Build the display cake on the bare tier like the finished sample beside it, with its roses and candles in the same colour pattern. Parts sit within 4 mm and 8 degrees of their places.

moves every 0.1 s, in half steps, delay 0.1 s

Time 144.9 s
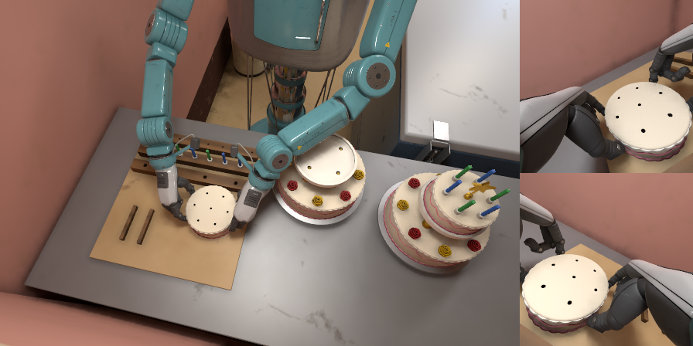C563 R448699327531595493479500402039t515510625i515584626m506544574e436640425 L481699320468594507521500598038t515490624i515417626m506456574e560636381

Rt501507500i501494500m500500497
hold
Rm500500497 Lt501497500i500502500
Rt501506499i500494499m500500497 Lt501495500i500505500
Rm500500497 L498500502498502500500
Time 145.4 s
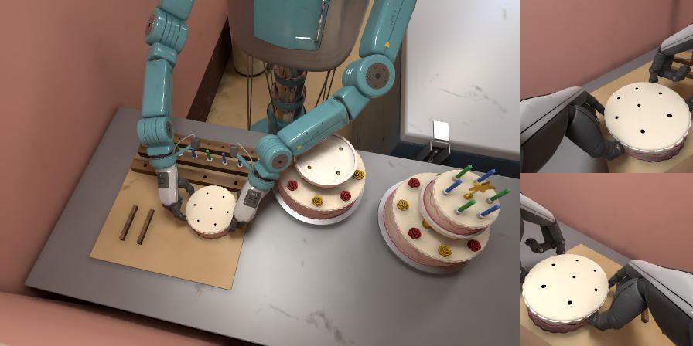C563 R448699327531595493479500402034t514514625i515582626m506544570e436640425 L481699320468594507521500598037t514489624i515418626m506456574e559636381

Rt502506499i501493499m500500497
Rt501507500i501493500m500500497 L498500502500500500500i501505500
Rt502507500m500500497
R502498500i501493500m500500497 Lt502499500i501502500
R502492500 L498492500t502494500i501506500m500500498
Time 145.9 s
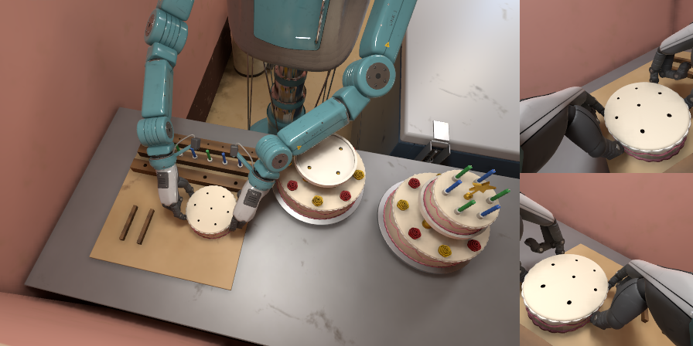C563 R448699327531595493479500402030t514517624i514579625m506544566e435640426 L481699320468595507521500598037t514489624i514418626m506456574e560636381

R504482500t502507499i501493499m500501499 L498482500t502493500i501507500m500500497
R504470500500500498500 L498470500m500500497
R504458498t502504500i501495500m500500501 L496458502t502493499i501507499m500500497
R504438498t502501500i501497500m500499502 L496440502t503492499i501507499m500500497
R504422498t502500500i501498500m500499503 L496422502m500500497e522472478
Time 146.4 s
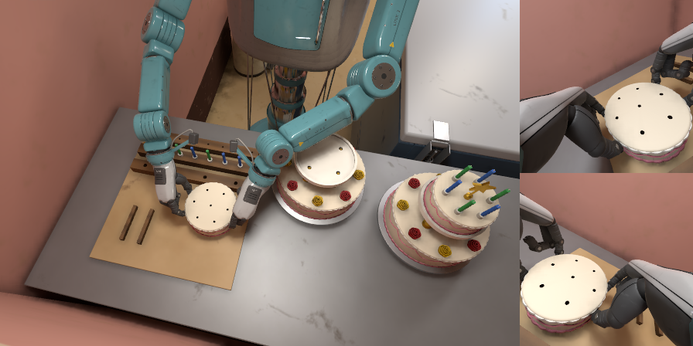C563 R448691328531595494479500402027t513518624i515576625m506544566e432639427 L481691320469595507521500598033t513487624i514421625m506456570e563634379

R504410498m500500503 L496408500e519466474
R504404498t502500500i501499500m500500503e472470495 L494404502t503493500i501507500m500500497e516464476
R504402500m500500503 L494402502
R504402500m500500503 L496402502
R506410500t502500500 L496410502i501507499m500499498
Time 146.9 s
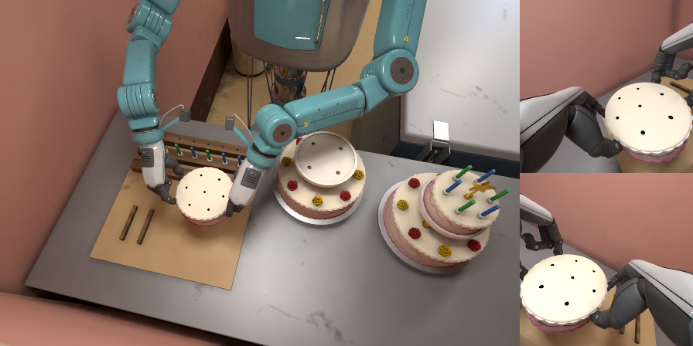C563 R448667327531595494479500402028t513518624i515577625m506544570e426632426 L481667320468595507521500598031t512486624i514422626m506456566e567625373

R506422498m500500502 L496422502
R504444498 L496444502t503494500i501505500m500500499
R504464500i501500500 L496464502t503495500i501504500
R506480500 Lt503494500i501505500m500501501
L496492502t503495500m500500502
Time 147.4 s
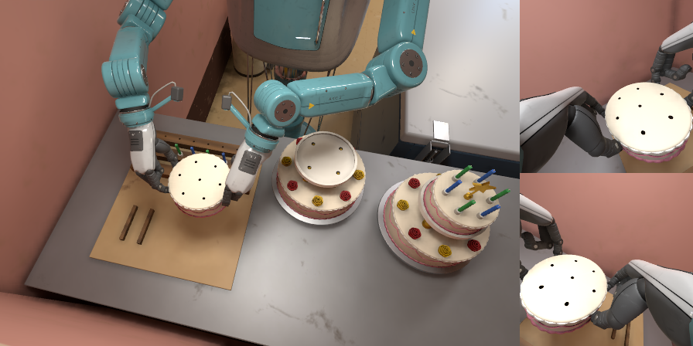C563 R448654327531595494479500402028t513517624i515577625m506544572e424628424 L481654320469595507521500598031t512485624i514422626m507456565e568620371

Lt503496500i501504500m500500503
Rm500500501 Lm500500503
Lt503497500i501503500m500500503
Lm500500503 B493506505
Li501502500 B482517512
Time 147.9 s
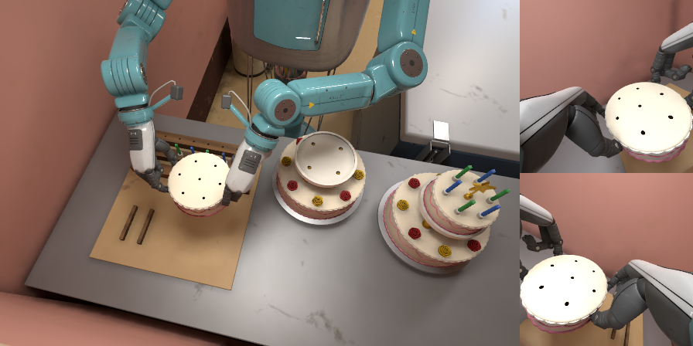C563 R449655327532595494479501402028t513517624i515577625m506544573e425627424 L482655320469595507521500598032t512486624i514422626m506456569e569620372

Lm500500502 B472527519
B467533522
Lt503496500i501505500 B467533522
Lt503495499i501505499 B472527519
Lm500500499 B482517512
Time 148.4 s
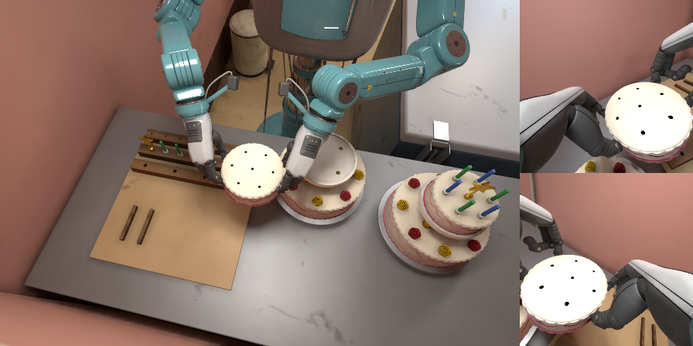C563 R482654334532595496487500401028t513517624i515577625m506544573e450627427 L515654329468595504513500599032t512486624i514422626m506456571e597620387

Lt503496500
Lt503495500
Lt503492500i501507500m500500498
Li501508499m500500497
L500494504m500500497
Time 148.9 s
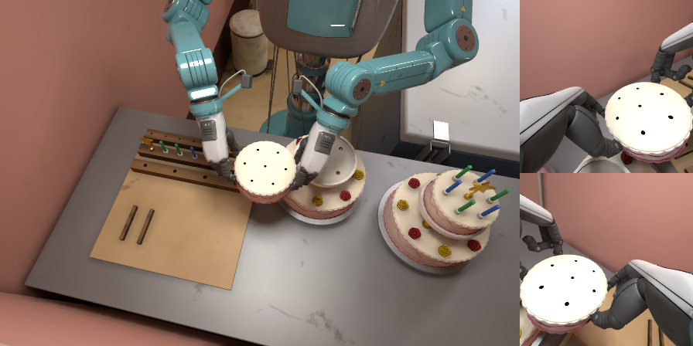C563 R483654334532595497488501401028t513517624i515577625m506544573e451627428 L517654329468595504512500599031t512485624i514423625m506456569e599620388

Lt503494500i501506500m500500497
Lt503495500i501504500
Lt503496500i501503500m500500501
Lt503497500i501503500
Li501502500m500500503
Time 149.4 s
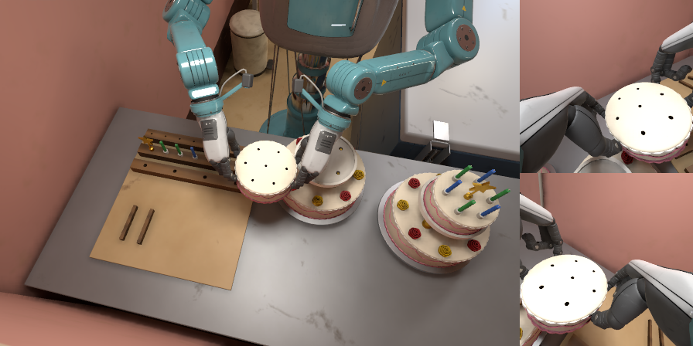C563 R484654334532595496488500401028t513517624i515577625m506544573e452627428 L517654330468595504512500599031t512485624i514423626m506456567e599620388

L496498502m500500503
R510498503 L500498504t503498500
R518498505500500500500 L508498507m500500502
R533498512 L523496512i501502500m500500502
R549496517 L539496519500502502500
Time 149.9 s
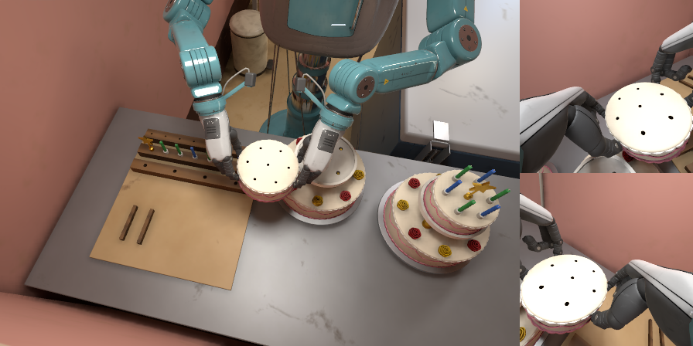C563 R487654335532595496487501401028t513517624i515577625m506544573e452628428 L520654331468595504512500599031t512485624i514423626m506456571e602621388

R564496525500502498500 L556496524
R578496531 L568498529500504502500
R586498536500502500500 L576496531m500500501
R590496534498502500500 L578496533502504500500
R588496534500502498500 L576496533502504500500
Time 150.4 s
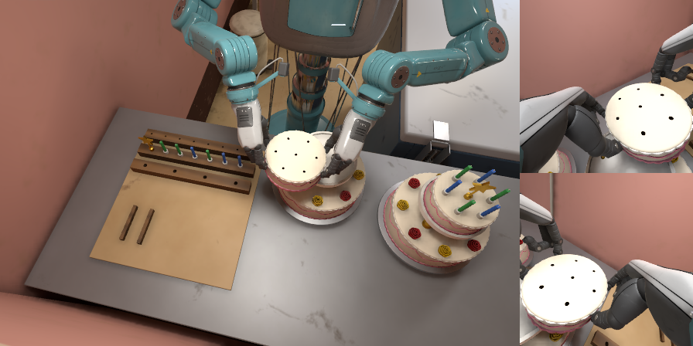C563 R505654343531595495485500401028t513517624i515577625m506544573e457633428 L538653338468594504515500599031t512485624i514422626m506456572e622624392

R584496534500502498500 L574496531502504500500e579494524
R572498529 L562500528500504500500e569492523
R558502524500502500500 L549502521500504500500
R541508517 L531508516
R524512508 L515510509
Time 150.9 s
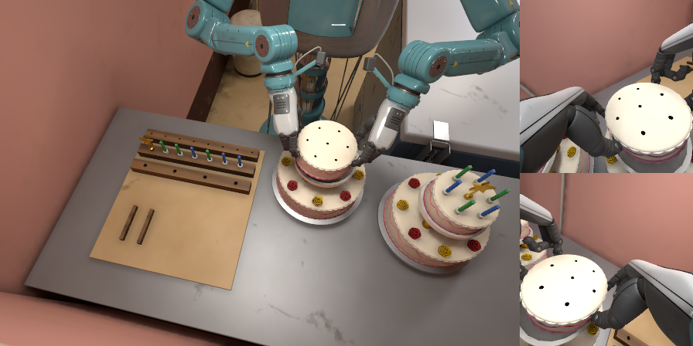C563 R521654350531595495482500402028t513517624i515577625m506544573e464636427 L554654344468595505517500599031t512485624i514422626m506456573e638624398

R512510503 L504508504
hold
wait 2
R506498500 L496500502
R506500500 L496502502
R506502500 L496506502502502502500
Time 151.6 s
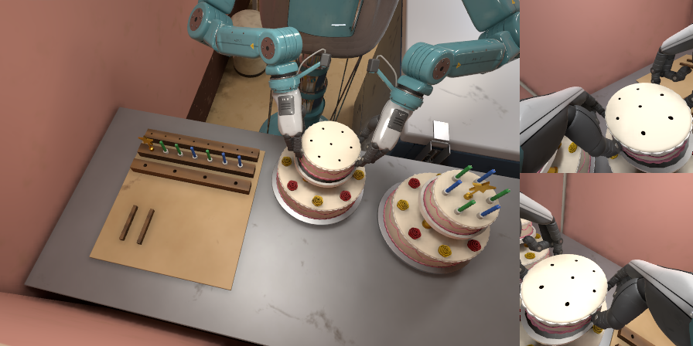C563 R522656350531595495482501402028t513517624i515577625m506544573e465637427 L555656344468595505517500599031t512485624i514422626m506456573e639624398

R506506500500500498500 L498506502
R506506500502500498500 L498506502502502502500
R506506500502500500500 L496506500
R506504500 L496506500
R506504500 L496504502
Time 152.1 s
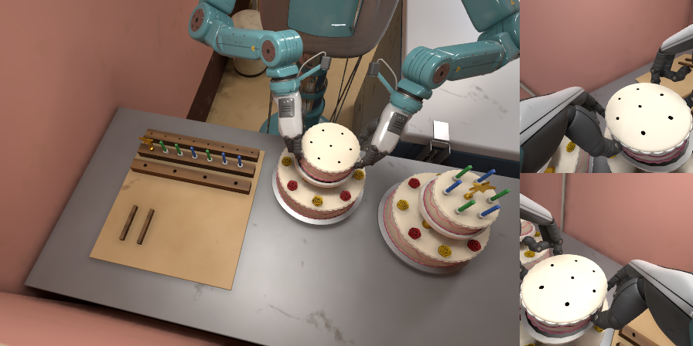C563 R522658350531595496482502402028t513517624i515577625m506544573e465638428 L555658344468594507518499598031t512485624i514422626m506456573e639625399

R506506500 L496506502502500500500
R504508500 L496508502
R504508500 L496508502
R504508500 L496506502500502502500
L496504504
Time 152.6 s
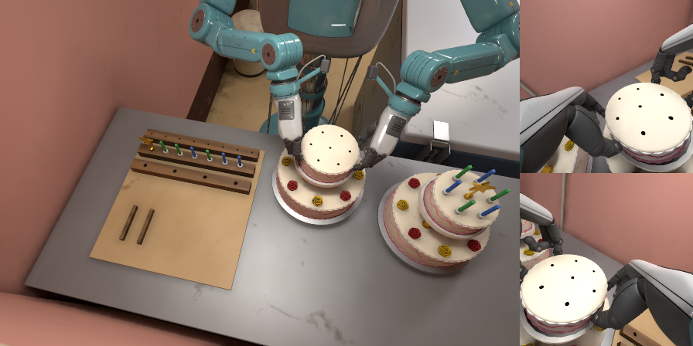C563 R522660350531595496482502402028t513517624i515577625m506544573e465639428 L555660344468594508518498598031t512485624i514422626m506456573e639626399

Ri500499500 L498502504
R498498502t502498500i500501500 L502500502t503499500i501500500m500500501
R492498503t502495500i500504500m500500501 L508500499t503502500i501497500
R490498503t502493500i500506500 L512500499t503504500i501495500m500500501
R490498501m500500501 L512500499t501504500i500495500m500500501
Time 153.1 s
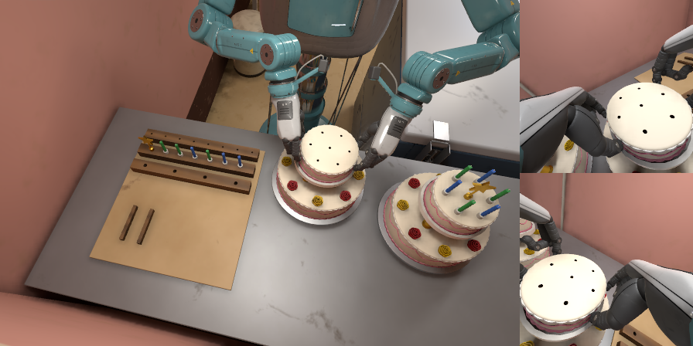C563 R521660351531595496482502402034t515513624i515581625m506544574e464639429 L556660344467594508519498598034t515487624i515420626m506456573e640626400

R494500502
hold
hold
hold
R496494500 L504494498
R494486500 L506484498
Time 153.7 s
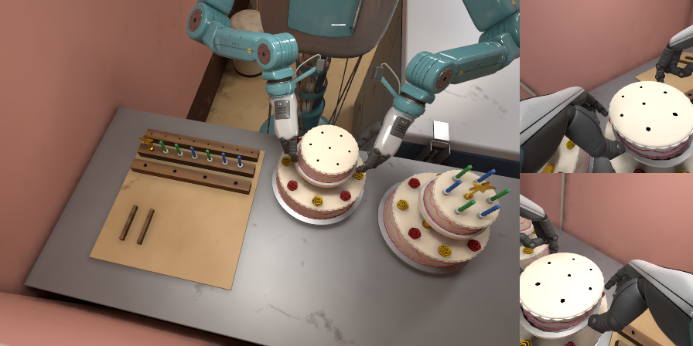C563 R520660351531595496482502402038t515510624i515583625m506544574e463639429 L557660343467594508519498598038t515489624i515417626m506456574e641625400

R492472501 L508470499
R490464503t500504500i500497500e489480491 L508464499
R482478503500496502500t500510500i500491500 L508474501496498498500
R472500506500492504500t500513500i500488500 L510488505492496497500
R449520510499486508500t500511500i500488500 L515498511484494495500
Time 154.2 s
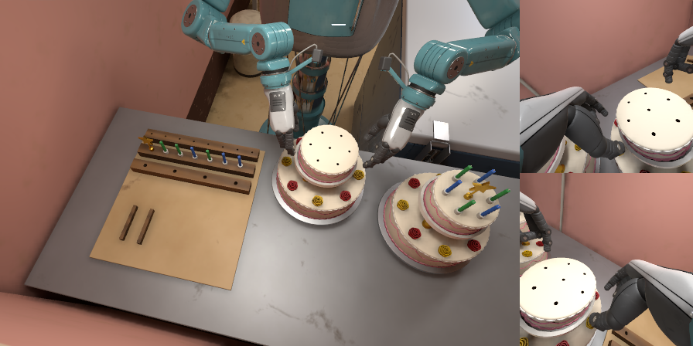C563 R515655352530595497485501401026t515518624i515576625m506544574e460636429 L560653343468595505517501599038t515489624i515417626m506456574e643623400

R425530517499478512500t500509500i500488500 L521500515476492492500
R408538520497472514500t500508500i500495500 L527500520471490488500
R402542521497470516500t500507500i500495500 L529500522467490488500
R400542523497470516500t500502500i500496500 L529498522467490488500
R400542523497470516500t500498500i500499500 L529498520467490490500
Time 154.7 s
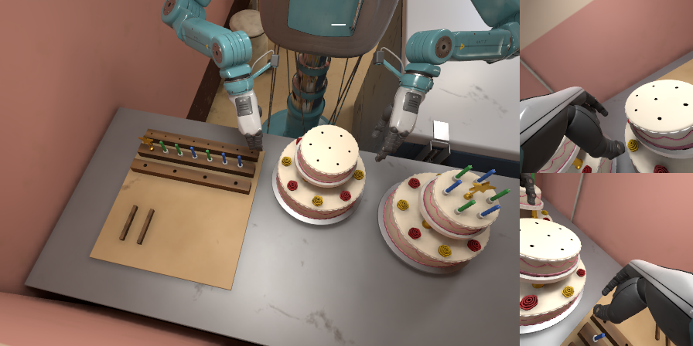C563 R492664357518598500509498400010t515530624i515565626m506544574e443636441 L567653347478595477510526596038t515489624i515417626m506456574e649625406

R398542523499470518500t500503499i501495499m500500499 L527500518469490490500
R400542523499470518500t500501500i500499500m500500501 L525500518473490490500
R406540522497472516500i500497500m499500500 L517500513480492493500
R417536518497474514500t501504499i501495498m500500498 L510500507488496495500e504500504
R437526514499482510500t500501500i500501500m500500501 L504500502494498498500
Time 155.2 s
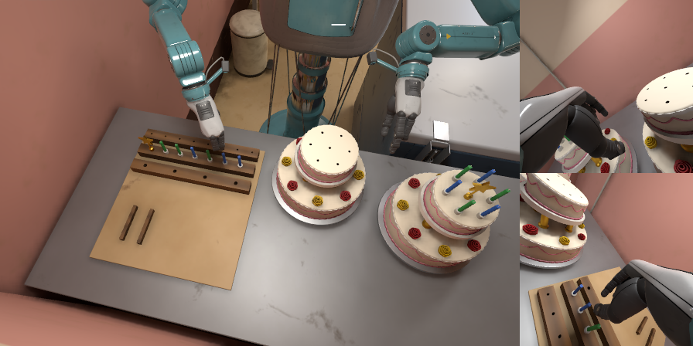C563 R466675363503600500535499406007t515530624i516560625m506544574e432633452 L573653351487589456506545589038t515489624i515417626m506456574e652628410

R461518509500488506500m500500501
R482508503
hold
hold
R502500500
R502502500
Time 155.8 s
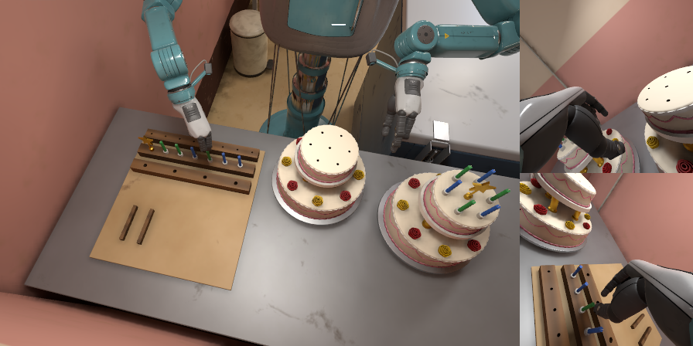C563 R460677364500600500540500408007t515531624i516563625m506544575e430632454 L573653351487588455506546588038t515489624i515417626m506456574e652628410

R500514500500500502500
R498528498
R498546496
R500558498
R500552500
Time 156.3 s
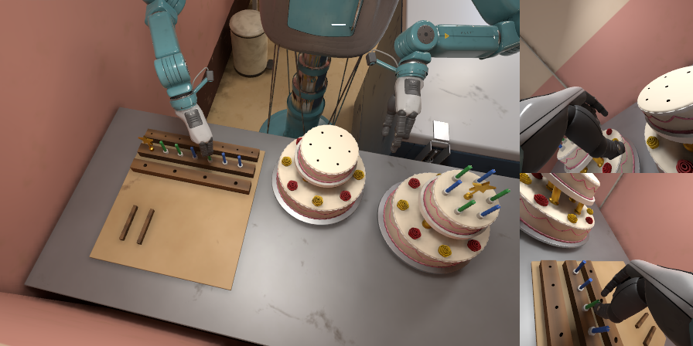C563 R460686363500600500540500408007t515531624i516563625m506544575e432635454 L573653351487588455506546589038t515489624i515417626m506456574e652627410

R500534500
hold
R500504500
R500500500
hold
Rt500501500i500498500
Rt500504500i500496500
Ri500495500
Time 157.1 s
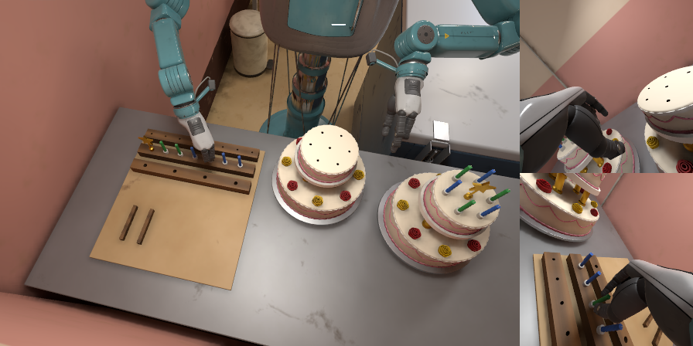C563 R460691363500600500540500408007t515531624i516562625m506544575e434637454 L573653351487588455506546589038t515489624i515417626m506456574e652627410

R498500500i501495500
Rt500503500i501495500
Rt500503500i501495500
Ri500495500
Rt500501500i500497499m500500499
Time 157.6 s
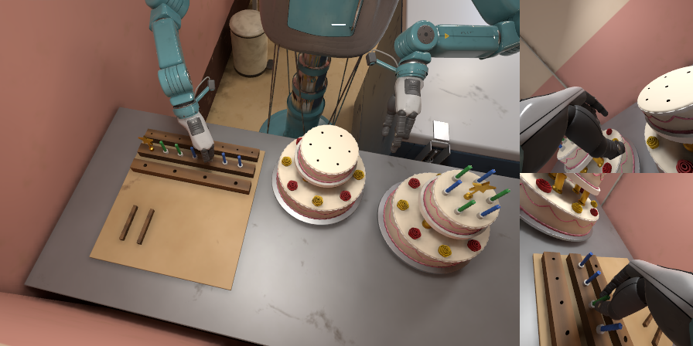C563 R460691363500600500540500408000t515535624i516556626m506544575e433637454 L573653351487588455506546589038t515489624i515417626m506456574e652627410

R500498500t501505498i501494497m500500497
R500488500i501495497
R500474500t500508498i501494498m500500497
R500450500m500500497e484476497
R500426500m500500497
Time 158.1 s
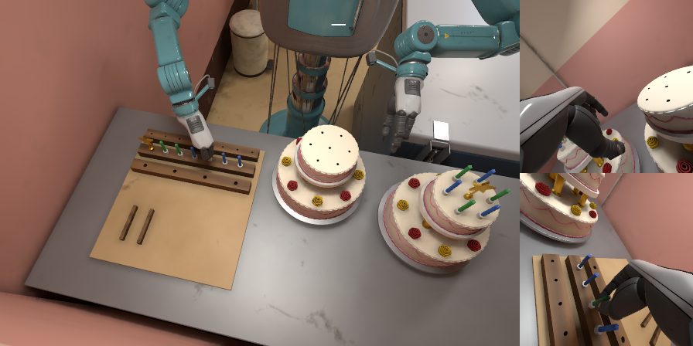C563 R460687363500600500540500408000t515536624i516555625m506544571e432634454 L573653351487588455506546589038t515489624i515417626m506456574e652627410

R500406498t501506499i501493498m500500497
R500396498
R506392498m500500497
R516394497
R537402493500496500500
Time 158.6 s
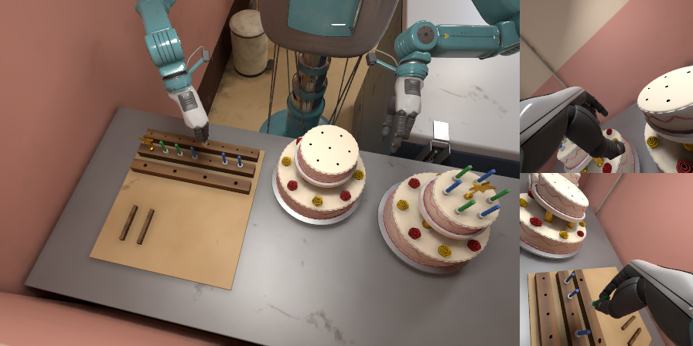C563 R461661363499600500540500408000t515536625i516555626m506544567e428625451 L573653351487588455506546589038t515489624i515417626m506456574e652627410

R557412488500492500500
R575426485500488500500
R585438482500488498500
R592446480500488498500
R594448480500488498500
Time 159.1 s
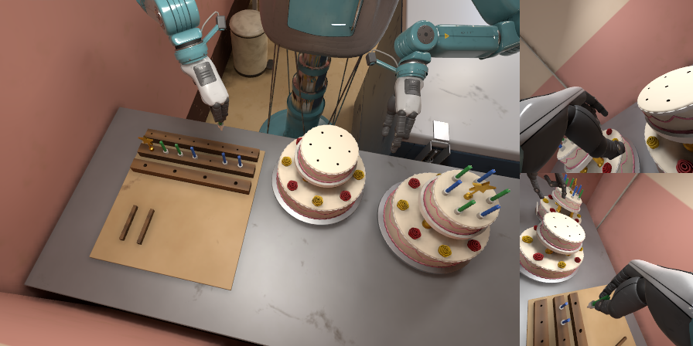C563 R479640359500600500547500412000t515536625i516555626m506544566e436619437 L573653351487588455506546589038t515489624i515417626m506456574e652627410

R593450482498486500500
R595450483498486500500
R598456481498488498500
R600462479498488498500
R602472479498488498500
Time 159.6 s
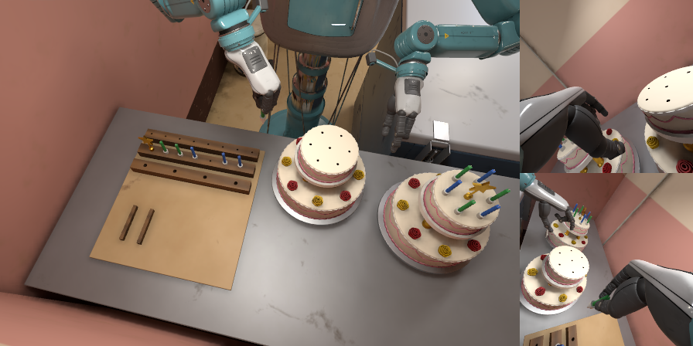C563 R504628354501600499557498418000t515536625i516555626m506544566e451612422 L573653351487588455506546589038t515489624i515417626m506456574e652627410

R604480479500488498500e569472459
R606490479500488500500
R606494479498488500500
R606498479498488498500
R602502479498488498500
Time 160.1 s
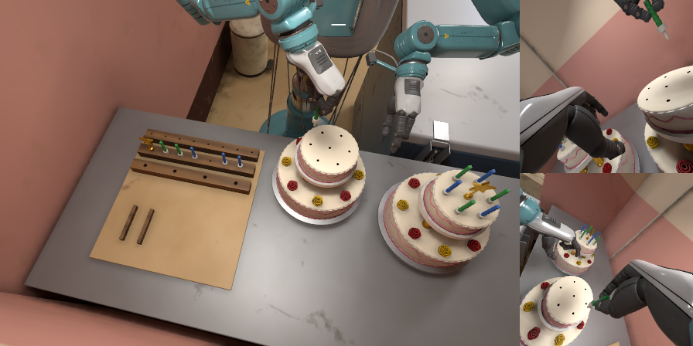C563 R532624349502600499566498425000t515536625i516555626m506544566e472606412 L573653351488588455506546589038t515489624i515417626m506456574e652628410

R587514484498490498500e567486487
R567530489498492500500e540488495
R537552493e512498499 L500500500
R512568497e488508503
R500560498e482508503
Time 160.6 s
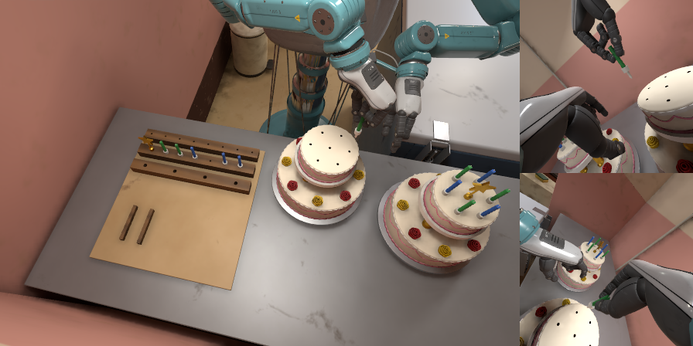C563 R550632345502600498571498430000t515536625i516555626m506544566e481604410 L573653351487588455506546589038t515489624i515417626m506456574e652628410

R498538500e488508503
R500518502
hold
R500502500
hold
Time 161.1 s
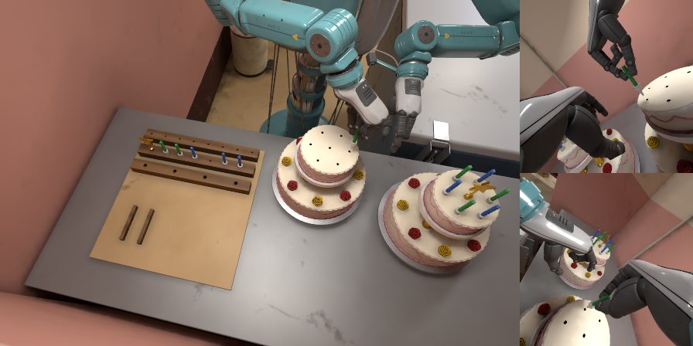C563 R550639345502600498571497430000t515536625i516555626m506544566e480605411 L573653351487588455506546588038t515489624i515417626m506456574e652628410

hold
R500504498502500502500
R502508496504500504500e512488497
R502512496506500504500e512484497
R500514496e506488498
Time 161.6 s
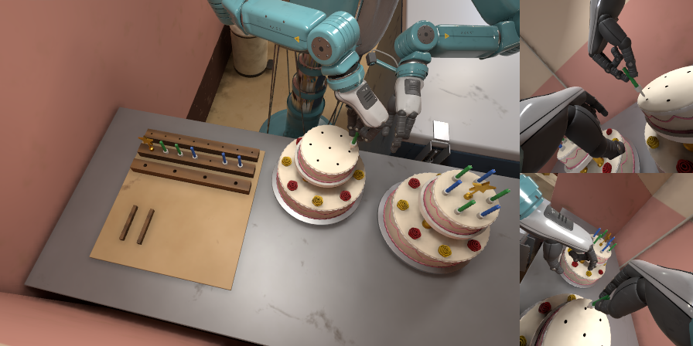C563 R550641345500600501571500430000t515536625i516555626m506544566e481603410 L573653351487588455506546589038t515489624i515417626m506456574e652628410

R500516498e500496500
R500518500e498500500
R500520500e496498500 L500500500
R500520500e498500500
R498522500e496500500
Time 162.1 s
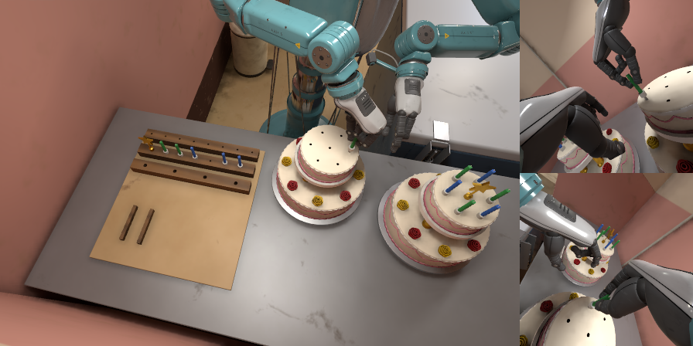C563 R550645345500600501571501430000t515536625i516555626m506544566e481602410 L573652351487588455506546589038t515489624i515417626m506456574e652627410

R500520500
R500514500
hold
hold
Rt500504499i500497499
Rt501500500i500499500e500492498
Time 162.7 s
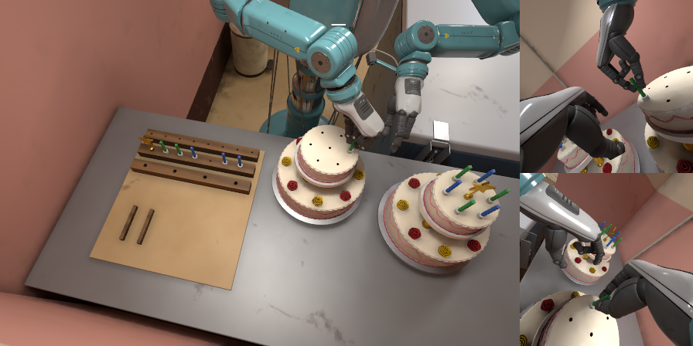C563 R550647345500600501571501430000t515536625i516554626m506544566e481603410 L573652351487588455506546588038t515489624i515417626m506456574e652628410

Rt500499500i500501500
R500502500t500498500i500502500
R500490500t500498500i500503500
R498474500t500497500i500503500
R494452502t500495500i499507500m500500502
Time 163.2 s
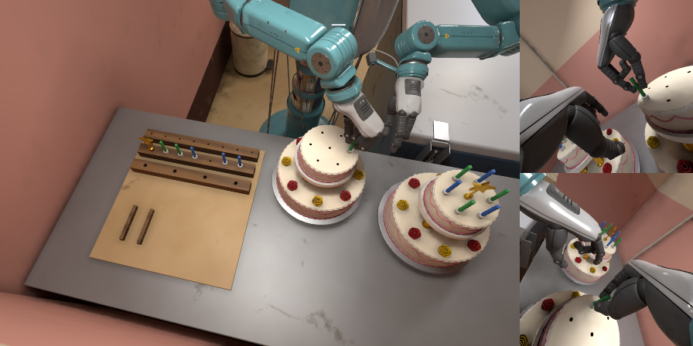C563 R550646345500600501571501430002t515533625i516557626m506544566e481600410 L573653350487588455506546589038t515489624i515417626m506456574e652628410

R484438503t500497500m500500505
R459448509500504500500t500499500i499504500
R431468513500508500500m500500505
R409488518500512500500m500499503e412492520
R396496521502512500500m500500502
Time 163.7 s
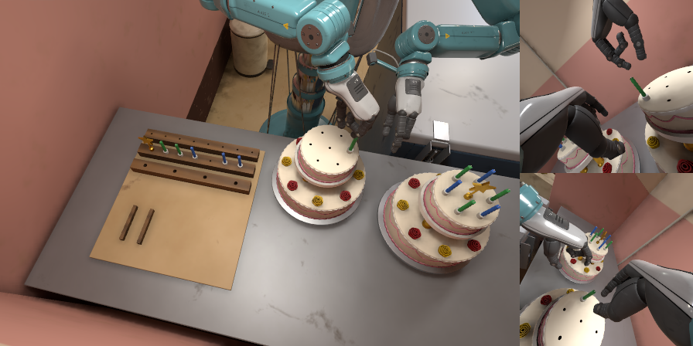C563 R539635347500600500568500427008t515530625i515563626m506544572e467595412 L573652350487588455506546589038t515489624i515417626m506456574e652627410

R394500523502512500500m500500502
R394502523500512500500
R394510523500514500500
R396524523500514500500e425508547
R406544520502514500500
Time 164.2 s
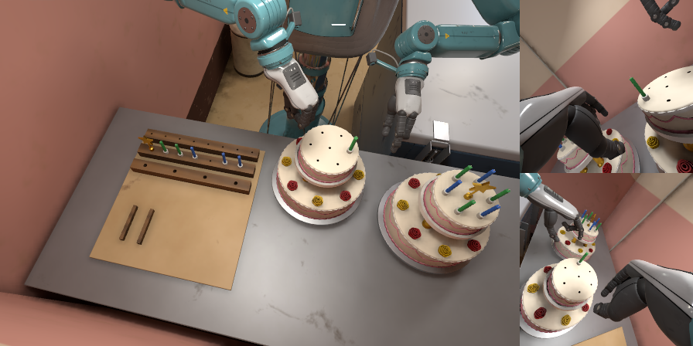C563 R511636353500600500559500419008t515530625i515563626m506543574e444598424 L573653350487588455506546589038t515489624i515417626m506456574e652627410

R417562516502514500500
R433580513500514500500
R445592512500512500500
R455600511500512500500
R457600509500512502500
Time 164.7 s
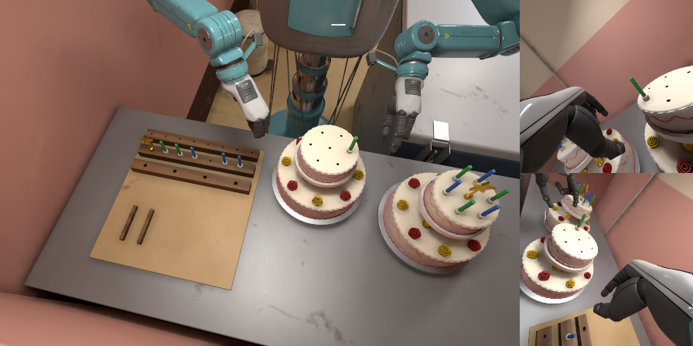C563 R492656357500600501549500413008t515530625i515563626m506543574e434608434 L573652351487588455506546589038t515489624i515417626m506456574e652628410

R461592507500512502500
R465580508500510500500e493528520
R476558506498508500500
R484536503
R494518502500502500500
